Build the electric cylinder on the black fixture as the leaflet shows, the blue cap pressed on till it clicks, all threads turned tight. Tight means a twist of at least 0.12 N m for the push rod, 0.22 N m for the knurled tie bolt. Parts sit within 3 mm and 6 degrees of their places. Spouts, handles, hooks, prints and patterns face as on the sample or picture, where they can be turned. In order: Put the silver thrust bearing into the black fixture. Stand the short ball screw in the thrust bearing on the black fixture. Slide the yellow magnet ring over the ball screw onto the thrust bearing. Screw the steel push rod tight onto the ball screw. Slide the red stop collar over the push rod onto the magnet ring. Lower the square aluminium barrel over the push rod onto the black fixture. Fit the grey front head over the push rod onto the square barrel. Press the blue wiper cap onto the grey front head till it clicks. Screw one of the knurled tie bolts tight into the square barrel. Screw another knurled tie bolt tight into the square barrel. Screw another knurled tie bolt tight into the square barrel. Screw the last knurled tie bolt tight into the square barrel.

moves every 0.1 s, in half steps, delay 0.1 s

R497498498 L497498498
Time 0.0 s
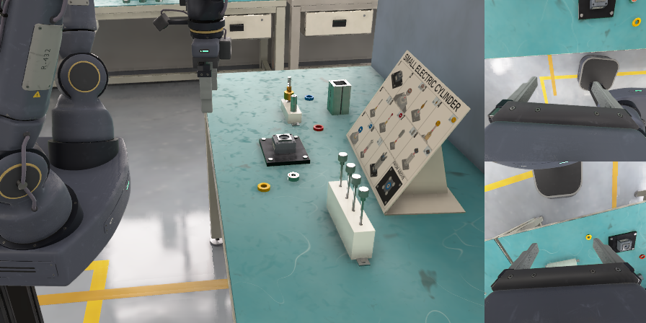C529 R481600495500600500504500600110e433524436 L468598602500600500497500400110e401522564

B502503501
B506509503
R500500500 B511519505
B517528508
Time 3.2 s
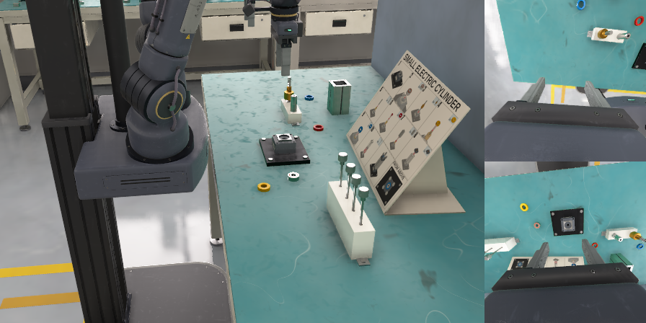C529 R523613568500600500489500599059e481523510 L505608675499600500512500401073e437523643

R511562419 L564548435
R512564420 L565550436500498500500
R512568425500498500500 L565550436
R511578432 L565550436
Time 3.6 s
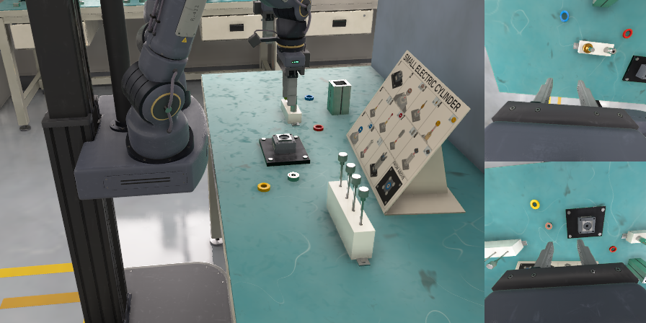C529 R527627551500600500488500599047e481524504 L519619661499600500513500401049e449525647

R509582443 L560550440
R505590452 L553552447
R505590462 L542550459
R504590473 L526544474
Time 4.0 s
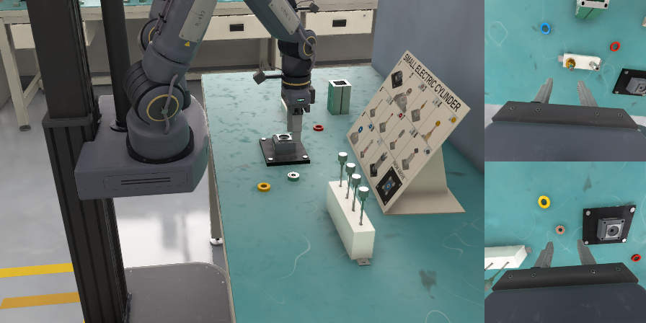C529 R529643540500600500487500599047e489527504 L531629650499600500513500401049e464529648

R502584484 L512532486
R499562492 L501516496
R498538496500498500500
R498516499
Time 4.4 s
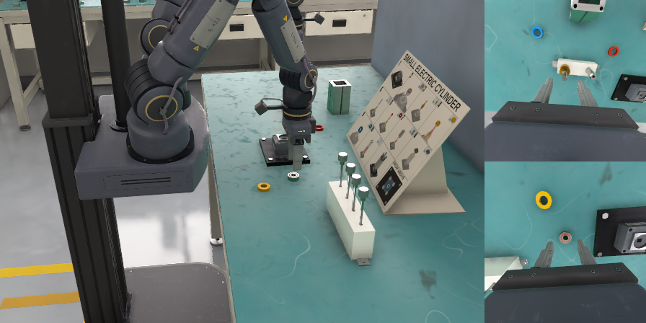C529 R529661536500600500487500599047e500534509 L535636647499600500513500401049e471532648

hold
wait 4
R497498498
L497496498500498500500
hold
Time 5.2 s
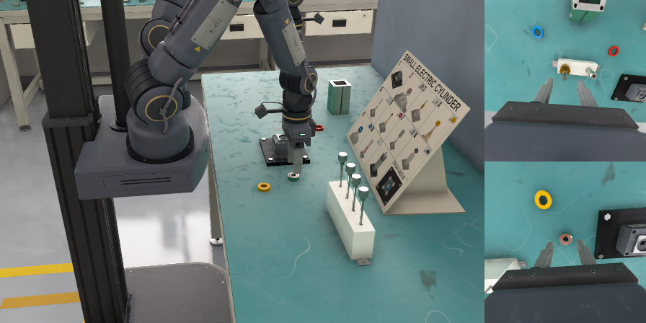C529 R529663536500600500486500599047e502536510 L535636647500600500513500401049e471532648

R497498500 L498498499
hold
R498500499
R498512499
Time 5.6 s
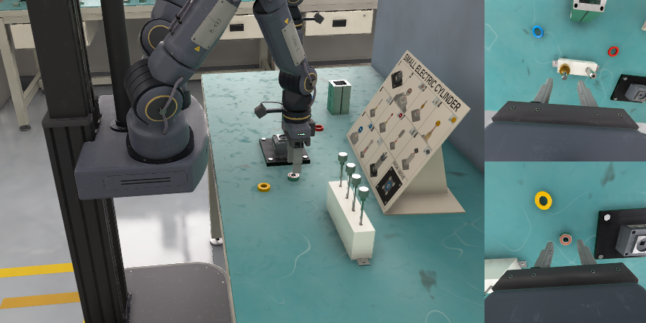C529 R529663536500600500486500599047e502535510 L535636647500600500514500401049e471532648

R499524502
R499530502
R499528502501502498460
R497518500501502498460
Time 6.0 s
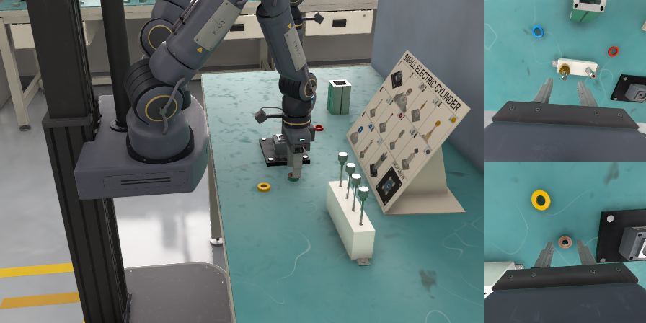C529 R529667536500600500486500599047e505538512 L535636647500600500514500401049e471532648

R497508500500500500460
hold
R498498499
R498498499500500500463
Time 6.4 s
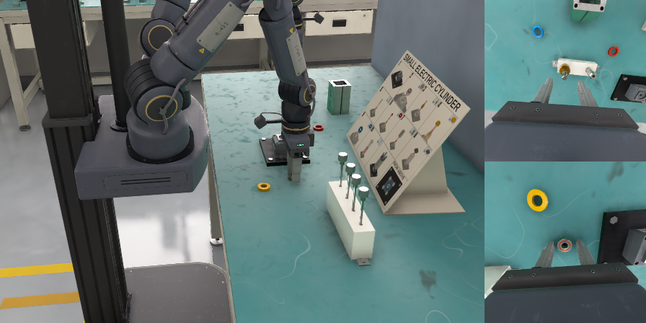C529 R529670537500600500487500599037e507540514 L535636647500600500514500401049e471532648

hold
hold
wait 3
R499486502
R497472508
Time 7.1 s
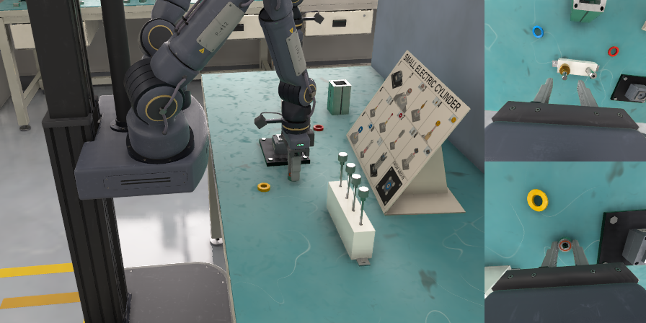C529 R529670537500600500487500599028e507540514 L535636647500600500514500401049e471532648

R494460530
R493452554
R493450576
R492456587
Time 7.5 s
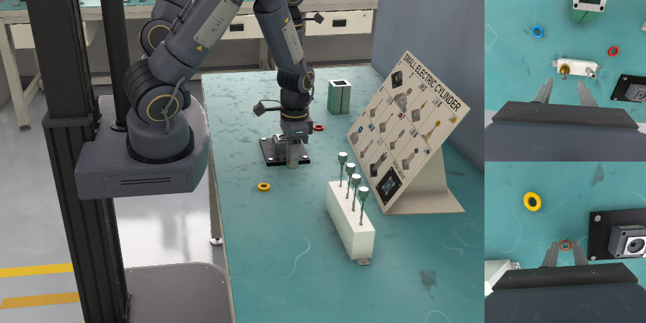C529 R528662543500600500486500599028e502535514 L535636647500600500514500401049e471532648

R489462591
R489468588
R489478581
R491492567
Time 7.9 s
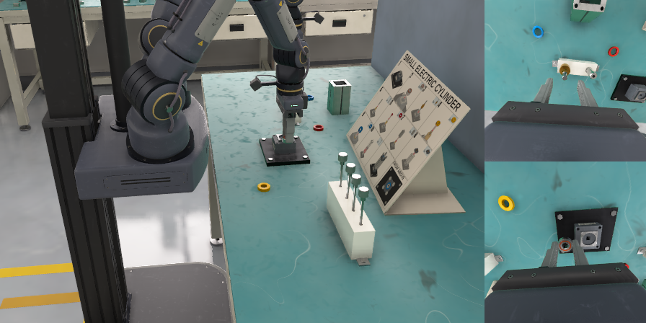C529 R527654562500600500487500599028e498533523 L535636647500600500514500401049e471532648

R495506545
R497514522
R498510506
hold
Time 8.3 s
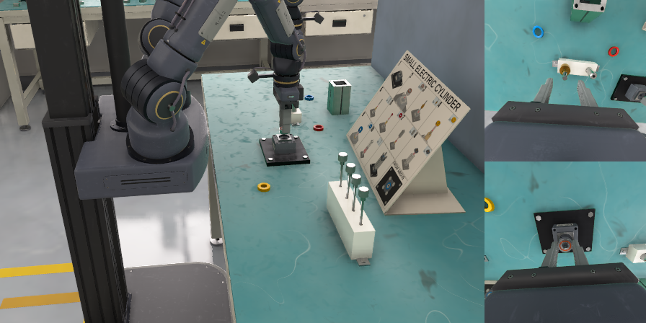C529 R525654573500600500487500599028e499535530 L535636647500600500514500401049e471532648

hold
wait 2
R498504499
R498508499
R500510497
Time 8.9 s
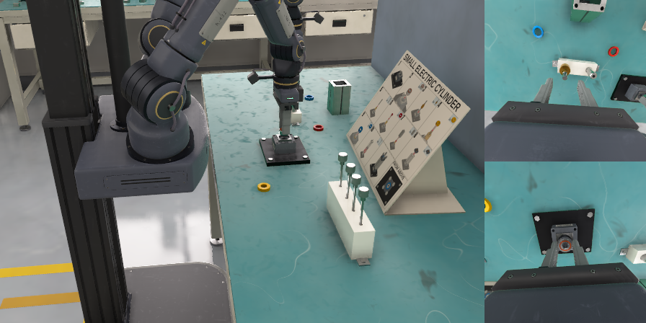C529 R525655573500600500487500599028e499536531 L535636647500600500514500401049e471532648

R500510497
R497510498
R497508498
R498506499
